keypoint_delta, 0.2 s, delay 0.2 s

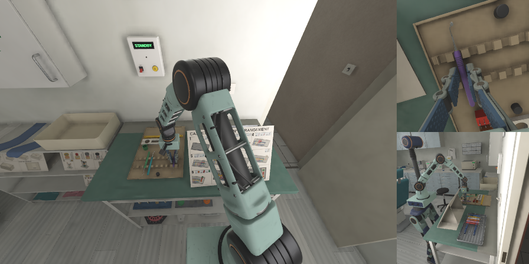R -144 647 450, 0 100 0, -100 0 -4, 16. Base. Camera 682, 0 69 73, 100 0 0

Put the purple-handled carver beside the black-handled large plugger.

R500500500491499500509499500 B500500500
